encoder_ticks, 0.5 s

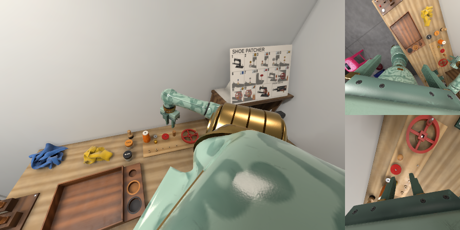R joints -1 57 6 102 96 -119 146, 348 -500 922, 0 -3 -100, -99 16 0, 36. L joints 139 12 -100 77 -91 125 -160, 410 38 1367, 0 0 -100, 0 -100 0, 110. Torso joints 406. Base. Head -60 42. Camera 86 -73 1450, 37 -64 -67, -87 -50 0
2037,2692,2112,3208,3141,694,3715,36,3634,2188,905,2920,1012,3473,230,110,406,0,0,2048,1365,2525

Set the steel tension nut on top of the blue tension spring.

2318,2518,1925,2953,2977,736,3628,36,3634,2189,906,2921,1012,3473,231,110,406,0,0,2048,1366,2525
